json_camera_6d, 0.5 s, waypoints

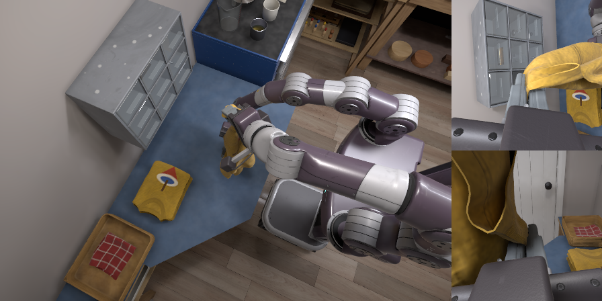R -1 15 946, -30 88 -38, -94 -33 -1, 6. L 10 -92 620, -44 -47 77, 40 66 63, 7. Base. Camera 1957, 0 -33 -94
{"right": {"position": [-0.001, 0.015, 0.946], "rotation": [0.135, -0.352, -0.926, -0.944, -0.330, -0.012], "gripper": 0.006}, "left": {"position": [0.010, -0.092, 0.620], "rotation": [0.806, -0.583, 0.105, 0.398, 0.664, 0.633], "gripper": 0.007}, "base": [0.000, 0.000, 0.000]}

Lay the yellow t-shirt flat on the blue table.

{"right": {"position": [0.022, -0.075, 0.947], "rotation": [0.254, 0.078, -0.964, -0.674, -0.700, -0.234], "gripper": 0.006}, "left": {"position": [-0.022, -0.053, 0.629], "rotation": [0.469, -0.854, 0.223, 0.616, 0.498, 0.611], "gripper": 0.005}, "base": [0.000, 0.000, 0.000]}
